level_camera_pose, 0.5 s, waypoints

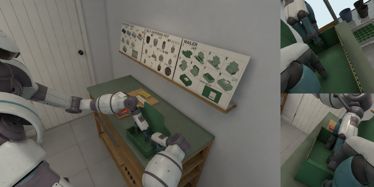R 86 816 619, -11 98 16, -52 -20 83, 0, tips 21 49 152, 26 72 153, 9 56 79. L 3 843 743, 1 100 0, -72 1 70, 41, tips 23 -16 153, 22 -99 155, 8 -54 93. Base. Camera 866, 0 55 84, 100 1 0
R522704405489598516448480583000t500500500i500500500m500500500 L501711436501600500428501570041t500500500i500500500m500500500 B500500500

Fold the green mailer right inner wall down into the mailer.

R521710405496600506447493584000t504516494i501488496m500500499 L500715436500600500428500570037t502496500
